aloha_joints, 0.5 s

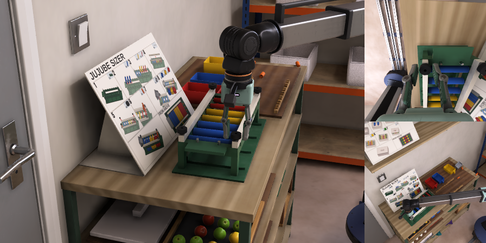R joints 19 91 238 238 0 -91 -38, 933 -308 974, 0 0 -100, 32 -95 0, 34. Torso joints 690. Base. Camera 1990 220 1526, -77 -50 -41, -54 84 -1
[0.336, 1.594, 0.238, 0.238, 0.001, -1.593, -0.663, 0.36, 0.690, 0.000, 0.000, 0.000]

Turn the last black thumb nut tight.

[0.336, 1.594, 0.238, 0.238, 0.001, -1.595, -1.949, 0.36, 0.690, 0.000, 0.000, 0.000]
